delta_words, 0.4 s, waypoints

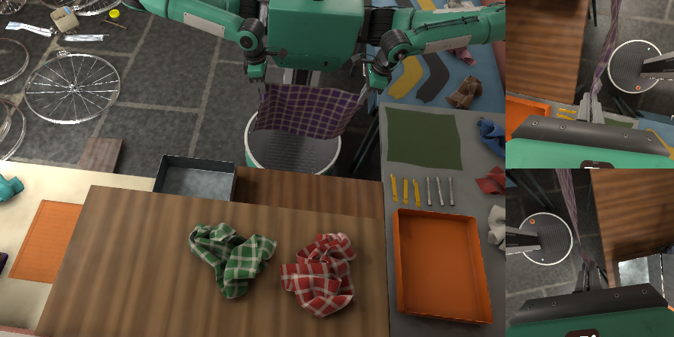R 27 934 799, 19 97 -18, -14 -15 -98, 2. L 355 934 757, -23 97 -13, 13 16 98, 2. Base. Camera 1277, -1 88 47, 100 1 0

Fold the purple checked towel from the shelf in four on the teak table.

R left 2 down 4 near 8 tipright 1 close 2 L left 2 down 4 near 8 tipaway 1 close 1 B503500500
